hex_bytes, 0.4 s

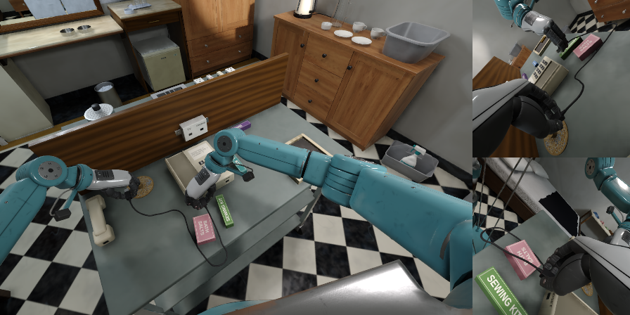R -99 576 311, -3 100 4, -84 0 -55, 10, tips 15 35 124, 23 61 125, 6 60 125. L -331 563 329, -7 99 12, -86 0 -51, 10, tips 15 -34 124, 24 -59 126, 6 -59 126. Base. Camera 653, 0 76 64, 100 0 0

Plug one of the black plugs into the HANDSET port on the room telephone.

8BD8068D17F8812809FFF800800800800800800800800800800800800800800800FFF800800800800800800800800800800800800
